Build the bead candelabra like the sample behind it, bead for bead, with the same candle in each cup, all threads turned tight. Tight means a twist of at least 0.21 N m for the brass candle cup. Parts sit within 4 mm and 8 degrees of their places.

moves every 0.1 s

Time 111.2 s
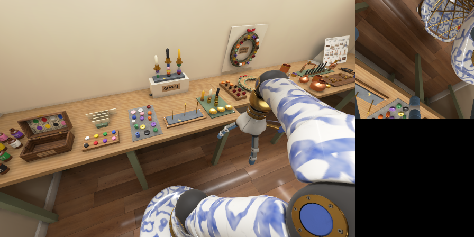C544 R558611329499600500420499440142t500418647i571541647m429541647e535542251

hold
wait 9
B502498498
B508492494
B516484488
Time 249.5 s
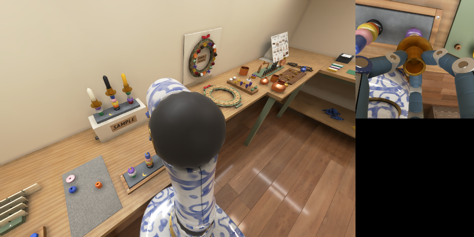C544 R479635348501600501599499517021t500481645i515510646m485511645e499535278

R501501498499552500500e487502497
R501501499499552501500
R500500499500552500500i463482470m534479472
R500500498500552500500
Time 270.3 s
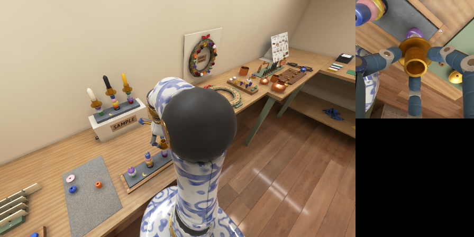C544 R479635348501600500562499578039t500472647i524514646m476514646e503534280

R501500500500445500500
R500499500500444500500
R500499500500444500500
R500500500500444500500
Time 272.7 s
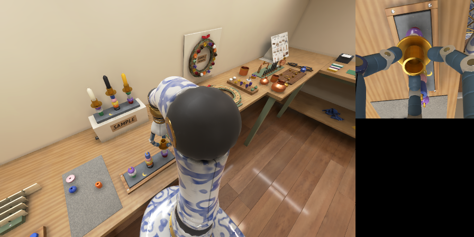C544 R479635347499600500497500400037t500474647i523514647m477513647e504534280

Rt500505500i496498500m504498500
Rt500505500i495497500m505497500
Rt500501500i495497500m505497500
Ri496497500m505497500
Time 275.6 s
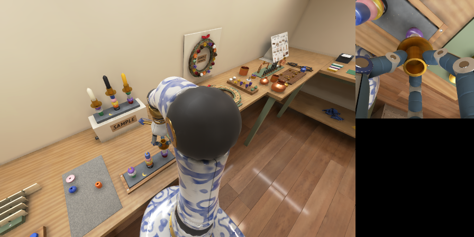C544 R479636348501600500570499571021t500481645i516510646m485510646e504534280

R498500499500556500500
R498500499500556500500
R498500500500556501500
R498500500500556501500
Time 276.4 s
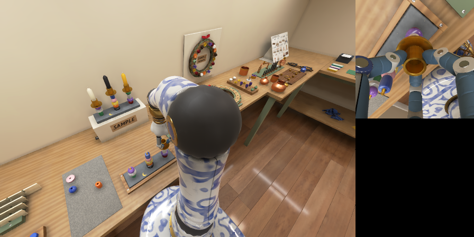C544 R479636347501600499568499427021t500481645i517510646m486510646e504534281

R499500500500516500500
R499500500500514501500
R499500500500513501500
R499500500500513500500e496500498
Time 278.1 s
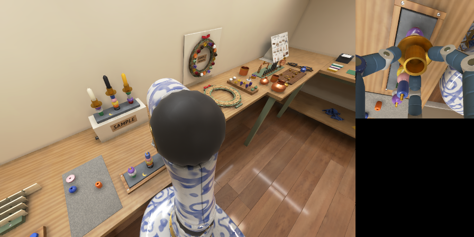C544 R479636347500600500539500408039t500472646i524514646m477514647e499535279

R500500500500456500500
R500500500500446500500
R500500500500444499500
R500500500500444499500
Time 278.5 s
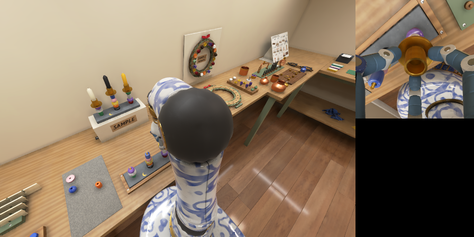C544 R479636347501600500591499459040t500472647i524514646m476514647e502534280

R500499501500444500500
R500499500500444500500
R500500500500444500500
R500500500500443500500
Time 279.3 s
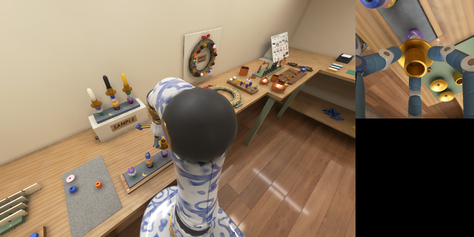C544 R479636347501600501532499595040t500472647i524514646m476514647e503534280

R500499500500444500500
R500500500500444500500
R500500500500444500500
R500500500500444499500
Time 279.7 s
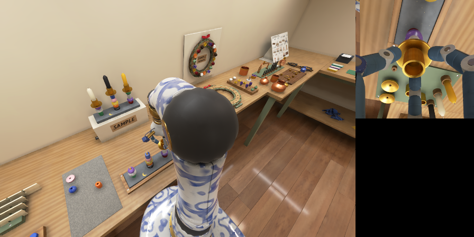C544 R479636347499600501450499587040t500472647i524514646m476514647e503534279

R501500500500444499500
R501500500500445500500
R500499500500444500500
R500499500500444499500
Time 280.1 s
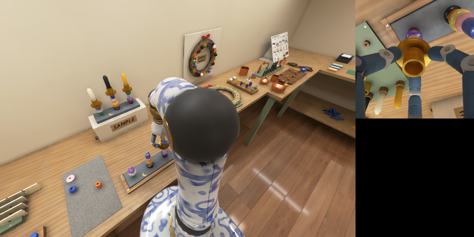C544 R479636347499600500402499522040t500472647i524514646m476514647e503534280

R500500500500444499500
R500500500500444500500
R500500500500444500500
R500499500500444500500
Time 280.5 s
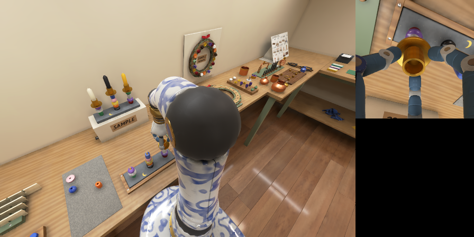C544 R479636347499600500419499441040t500472647i524514646m476514647e504534280

R500499500500445500500
R500500500500445500500
R500500500500447500500
R500500500501467500500
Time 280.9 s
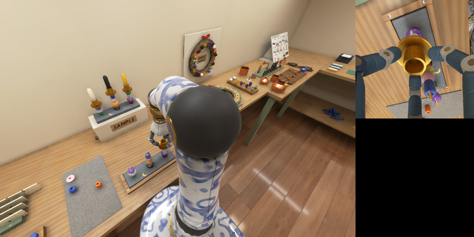C544 R479635347500600499487499401040t500472647i524514646m476514647e504534281

R500500500501489500500
R500500500500498500500
hold
hold
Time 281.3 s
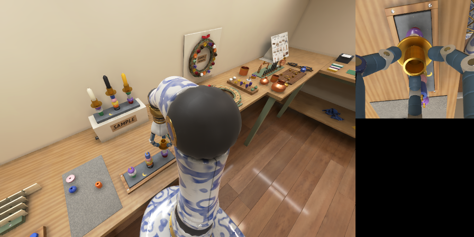C544 R479636347500600499498499400040t500472647i524514646m476514647e504534281

R500499499
Rt500503500i498499500m503498500
Rt500505500i496498500m505497500
Rt500505500
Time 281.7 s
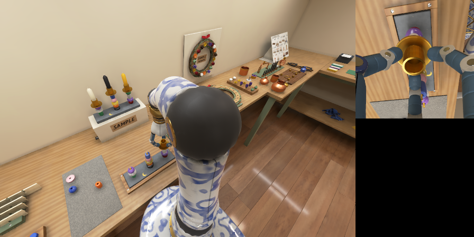C544 R479635347500600499498499400037t500474647i524513646m477513647e504534280

Rt500505500i496498500m505497500
Rt500505500i496498500m505497500
Rt500499500i496498500m505497500
Rt500499499i496498500m502498499
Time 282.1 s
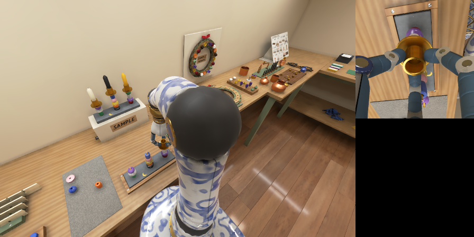C544 R479635347500600499498499400027t500477647i519511647m483510647e504534280

Rt500503499i499499500m502498499
Rt500516494i486492492m516491491
Rt500526487i473484481m529483479
R500500499500504500500t500526487i472483480m530483478
R500499499500521500500t500523488i475484483m527485481
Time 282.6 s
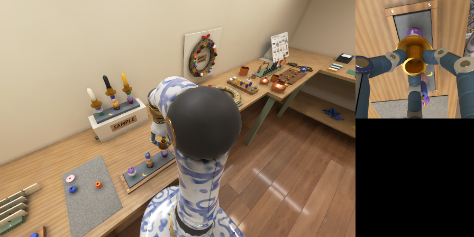C544 R479636347499600499495499400022t500480646i517510646m485509646e504534280

R501499499500539500500t500524487i473484482m528484480
R501499499500548500500t500527485i469484478m530481477
R501500499500550500500t500529482i466482474m533479472
R501500499499551500500t500531481i465482472m534478470
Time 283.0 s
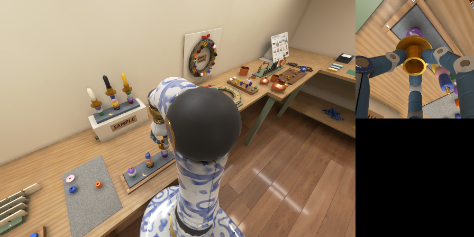C544 R479636347499600500437500423021t500480646i517509645m486509646e504534280

R501499499499551500500m534478471
R501500499500551500500t500530482
R500500498500551500500
R500500498500550501500
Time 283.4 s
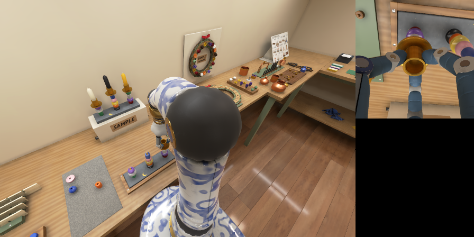C544 R479636348500600501401500487021t500480646i516509645m485509646e504534280

R500500498500550501500
R500500498499550500500
R500500498499551500500
R499500498500551501500
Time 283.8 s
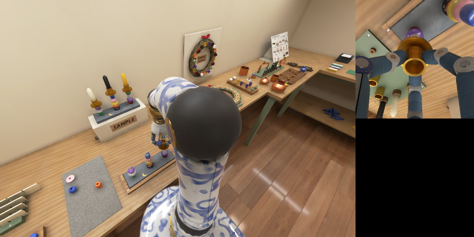C544 R479636348500600501418500557021t500481646i516509645m485509646e504534280

R499500497500550501500
R499500498500545500500
R499500498500541500500
R498500498500539501500
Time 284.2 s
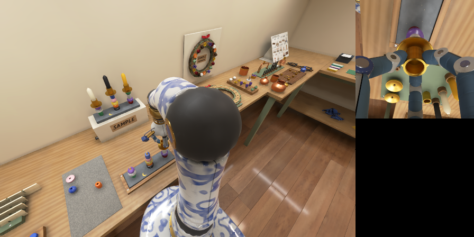C544 R479636348501600501472499596021t500481646i517510645m485510646e504534280

R498500498500536501500
R498500498500530501500
R498500499500524500500m534476470
R498500499499520500500
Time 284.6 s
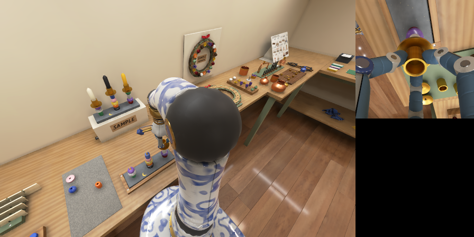C544 R479636347500600501513499599021t500481645i517509645m486511646e504534280

R498500499500517501500
R498500499500512501500
hold
R498500499t500528483i464483473m533474470
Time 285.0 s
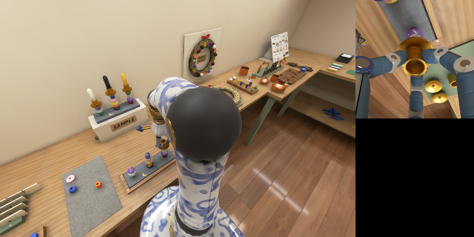C544 R479636347500600500533499595021t500481645i517508645m486511646e504534280

hold
Rt500522488i471487481m526479479
Rt500508497i489495495m510492495
Rt500499500i500499500m500500501
Rt500499500i501500500m499500500
Rt500498500i501500500
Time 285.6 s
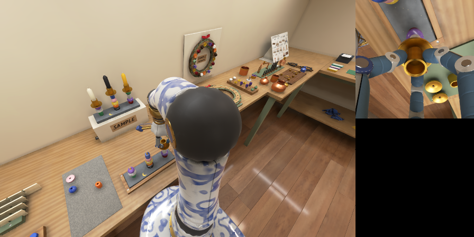C544 R479636347500600501533499594025t500480646i519510646m484514647e504534280

Rt500498500i502501500m499499499
Rt500494500i505503500m495501499
Ri505504500m492501499
Rt500495500i503503500m492501499
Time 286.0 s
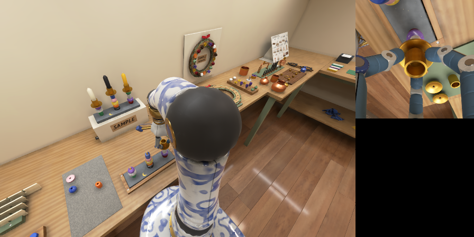C544 R479636347500600500533500594035t500475646i523512646m479514646e504534280

Rm496500500
Rt500499501
R500499500t500499501
R500498500500497500500
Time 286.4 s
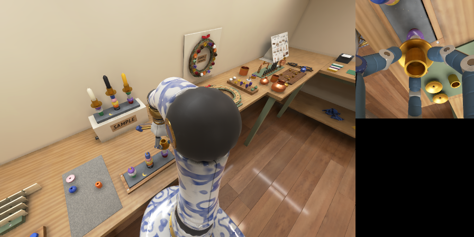C544 R479636347500600500533500594040t500472647i524514646m475515646e504534280

R500499500500480500500
R500500500500463500500
R500500500500455500500
R500499500500456499500
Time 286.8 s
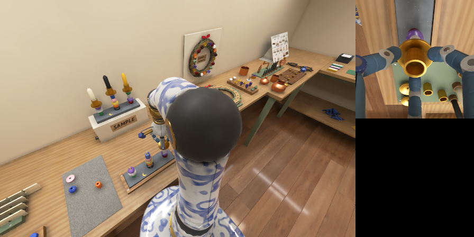C544 R479636347500600501488499599040t500472647i524514646m475514646e504534280

R500500500500473499500
R500500500500491500500
hold
hold
R500500501
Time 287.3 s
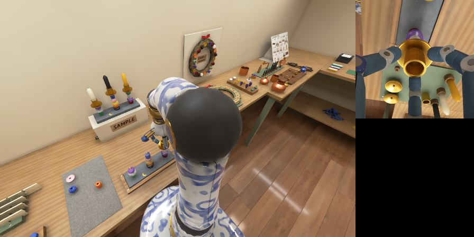C544 R479635347500600501464499593040t500472647i524514646m475514646e504534280

R500500502t500503500i499499501m502499501
R500500502t500506500i497498501m504498501
Ri496498500m504497500
Rt500506500i495497500m505497500
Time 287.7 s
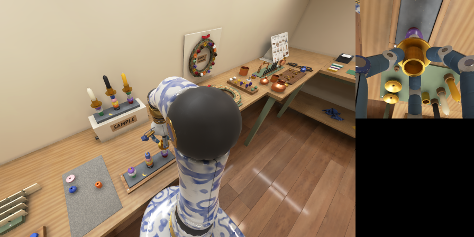C544 R479636348500600501465500594033t500477647i521512647m478513647e504534280

Rt500506500i495497500m505497500
Rt500501500i495497500m505497500
Ri495497499m505497499
Rt500504499i498499499m503498499
Rt500516493i485491492m516491491
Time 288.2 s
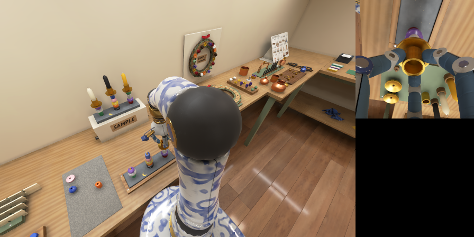C544 R479635348500600501465499594026t500478647i517509647m482510648e504534280

Rt500527485i472484480m530483479
Rt500533479i464479470m537479469
hold
R499500501i466479471
R499500501500505500500t500531481
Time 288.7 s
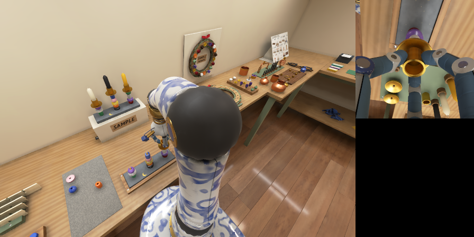C544 R479636348500600500465500594021t500481646i515509646m483510646e504534281

R499500501500511500500
R499500501500514500500
R499500501500514500500
R499500500501514500500i464481471m534477471
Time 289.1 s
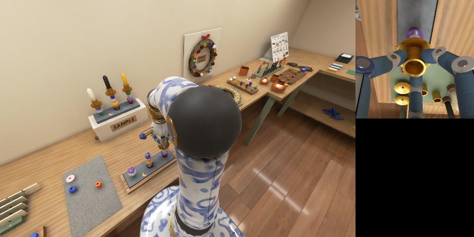C544 R479636348501600500482500598021t500481646i517507646m485511646e504534281

R499500500501515501500
R498500500500515501500
R498500501500514500500i463484471m532475472
R498500501500514500500
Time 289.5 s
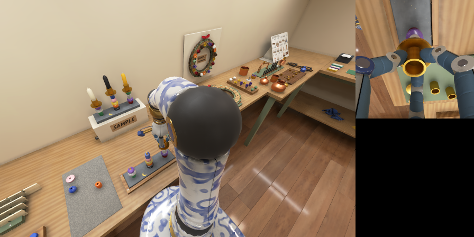C544 R479636348500600500503500600021t500481646i517506646m486512646e504534281

R498500500500515500500i462485471m531474472
R499500500500515500500
R498500500500514500500
R498500501500509500500m530473472
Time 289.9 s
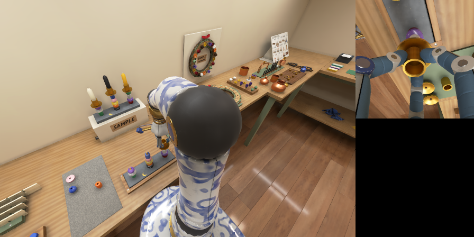C544 R479636348501600500523500597021t500481646i517506646m486512646e504534281

hold
Ri462486471m530472472
R499500500
R499500500501502500500
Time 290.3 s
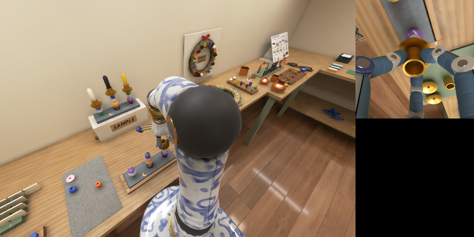C544 R479636348501600500525500597021t500481646i517506646m486512646e504534281

R499500500501505500500
R498500500500508500500i461487470m530471471
R499500501500510501500
R499500500500511501500
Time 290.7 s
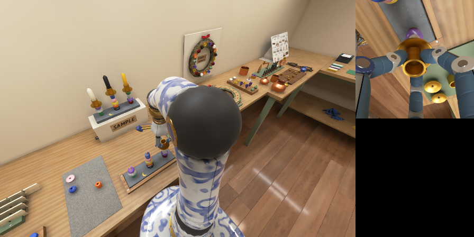C544 R479636348500600501533499594021t500481646i516507646m485511646e504534281

R499500500500511500500
R499500500500511500500
R499500500500511500500t501531481m530470471
R499500500500510500500
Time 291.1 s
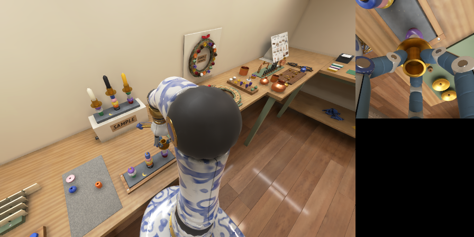C544 R479636348501600500547499588021t500481646i516507646m485511646e504534281

R499500500500510500500
R499500500500511500500
R499500500500511500500t501531481i461488470m529469470
R499500500500511500500
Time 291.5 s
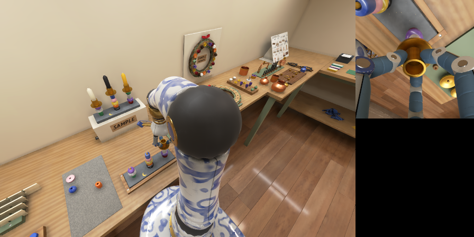C544 R479636348501600500558499581021t500481646i516507646m485511646e504534281

R499500500500511501500
R499500500500511501500
R499500500500511500500
R499500500500510500500
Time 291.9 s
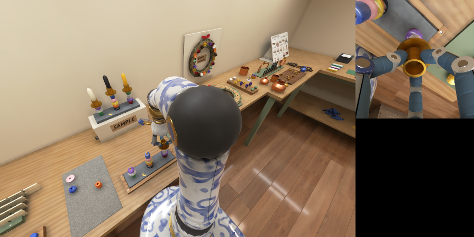C544 R479636348501600500569499573021t500481646i516507646m485511646e504534281

R499500500500507500500
hold
Rt501531481i460489471m529468470
hold
Rt501524487i468488478m526474477
Rt500509496i488497495m509491495
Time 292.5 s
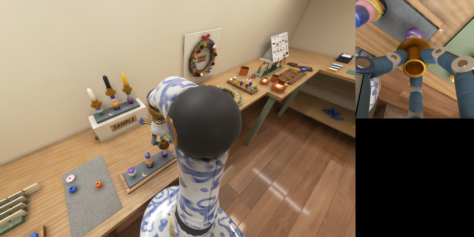C544 R479636348501600500572499570021t500481646i517507646m485511646e504534281

Rt500499500i500501500m500500501
Rt500499500i500501500m499500500
Rt500498500i500501500m498499500
Rt500498500i501502500m498499499
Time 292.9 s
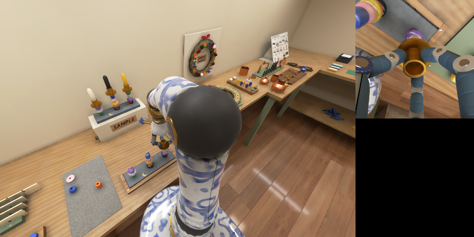C544 R479636348501600500573499569026t500479647i518507646m483514647e504534281

Rt500495500i505504500m495500499
Ri505505500m494500499
hold
Ri501503500
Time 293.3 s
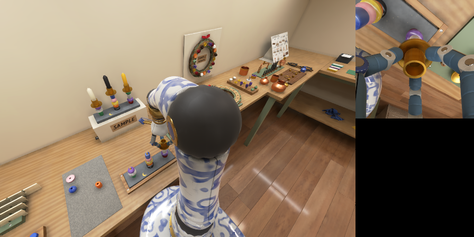C544 R479636348501600500573499568036t500474647i523512646m478514646e504534281

R500498500m499500500
R500492500
R501485500t500497500i503502500m498501500
R504479502500496500500t500491500i508504500m493504500
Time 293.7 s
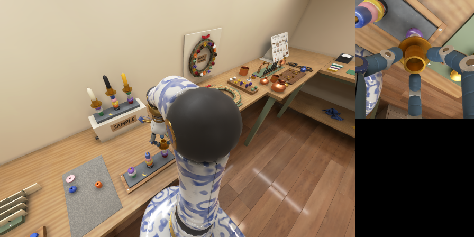C544 R479633348501600500573499568038t500473647i523513646m476514646e504534279

R508478505500491500500t500487500i511507500m489506500
R514486508500486500500
R518496511500483500500
R520502512500481500500
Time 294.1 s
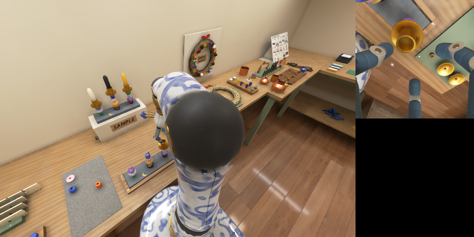C544 R484627351500600501559499581062t500461647i533520646m466519646e504534278

R520504512500481499500i501500500
R520507511500481499500
R519510511500481500500
R517512510500481500500
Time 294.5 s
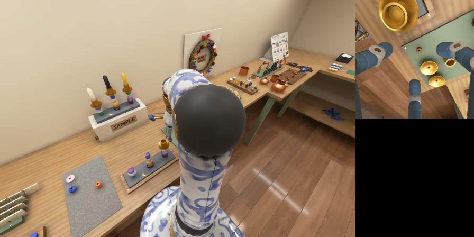C544 R493630356500600500533500594064t500460647i534520646m466520646e506534282

R516513509500481499500
R516514509500481499500
R516515509501481500500
R516515509501481500500
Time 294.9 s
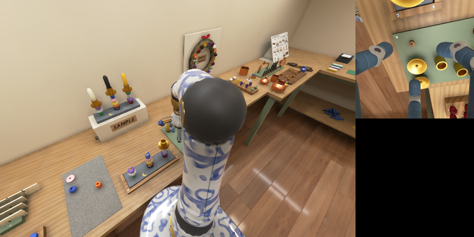C544 R500636360500600500505500600064t500460647i534520646m465520646e509535288

R516514509500481500500
R516515509500481500500e512504515
R516515509500481499500
R516514509501481499500
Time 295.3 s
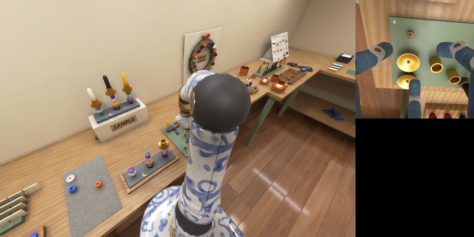C544 R506641363500600500480500598064t500460647i534520646m465520646e513537295

R515514509500481500500
R516515509500481500500
R516515510500481500500
R516515509501481500500
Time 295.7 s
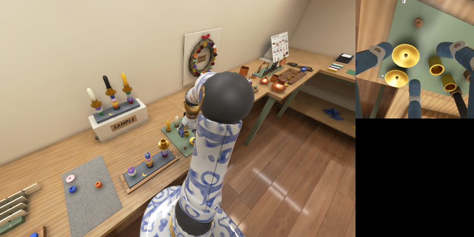C544 R514649368500600500449500586064t500460647i534520646m465520646e518539301

R515514508501482500500
R513512508500485499500
R511510507500488499500
R506506503
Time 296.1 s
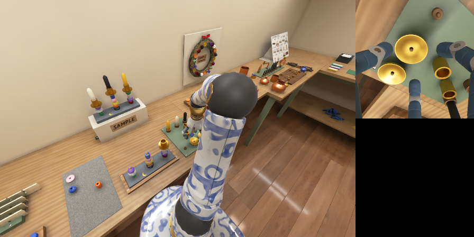C544 R519654371500600500432500573064t500460647i534520646m465520646e523542307

R502502501
R500500500500500500500
hold
R500499500
R500500500
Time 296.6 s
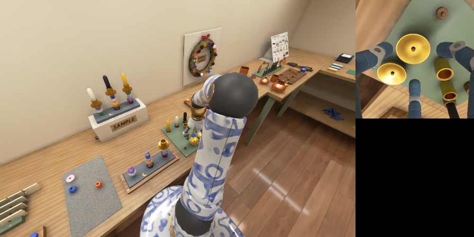C544 R520655371500600500429500571064t500460647i534520646m465520646e523542307

R500505500
R500510500
R500516500
R500519499
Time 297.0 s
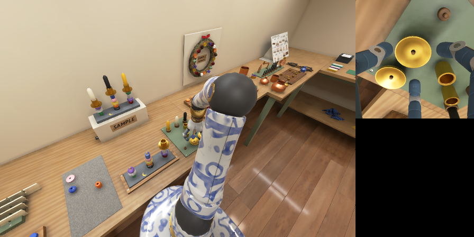C544 R520659371500600500429500571064t500460647i534520646m465520646e524544310

R500516500
R500511500
R500505500
hold
